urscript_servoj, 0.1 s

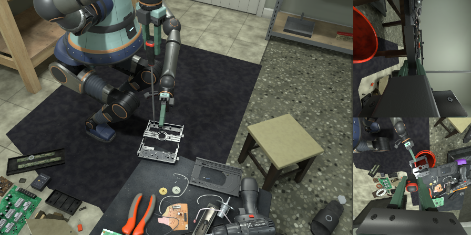R joints 147 49 -123 82 123 -107 132, 416 -330 373, 0 1 -100, 97 -23 0, 30. L joints 58 -16 -110 48 81 18 81, 442 -317 13, 32 -94 -16, 3 -16 99, 20. Torso joints 10. Camera 766 -1006 865, -24 64 -73, 92 39 4
servoj([2.5722, 0.8522, -2.1505, 1.4398, 2.1547, -1.8744, 2.2952]) # right
rq_move(161) # right
servoj([1.0173, -0.2786, -1.9257, 0.8440, 1.4168, 0.3178, 1.4086]) # left
rq_move(191) # left
set_torso([0.010])

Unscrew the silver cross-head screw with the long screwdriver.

servoj([2.5161, 0.8681, -2.0704, 1.4328, 2.1182, -1.9064, 1.8588]) # right
rq_move(190) # right
servoj([1.0189, -0.2786, -1.9286, 0.8449, 1.4138, 0.3243, 1.4179]) # left
rq_move(254) # left
